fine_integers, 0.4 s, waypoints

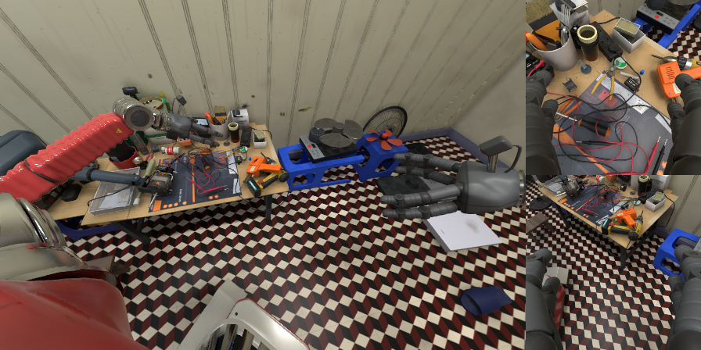R 594 -75 654, 2 84 -53, 100 -4 -4, 126, tips 18 -74 147, 18 74 147, -18 74 147, -18 -74 147. L 585 523 546, 74 -12 -66, -12 -99 4, 126, tips 18 74 147, 18 -74 147, -18 -74 147, -18 74 147. Camera 249 42 957, 53 35 -77, 55 -84 0
59362,-7533,65375,-16595,-15549,-8735,12610,1842,-7382,14668,1842,7362,14674,-1842,7362,14674,-1842,-7363,14674,58547,52262,54646,27861,-1450,12464,12610,1842,7400,14657,1842,-7407,14654,-1842,-7407,14654,-1842,7407,14654

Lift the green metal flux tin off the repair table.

59368,-7526,65315,-16593,-15547,-8735,12610,1842,-7381,14669,1842,7362,14675,-1842,7362,14675,-1842,-7362,14674,59329,52348,54158,27820,-2118,12927,12610,1842,7402,14656,1842,-7410,14652,-1842,-7410,14652,-1842,7410,14652
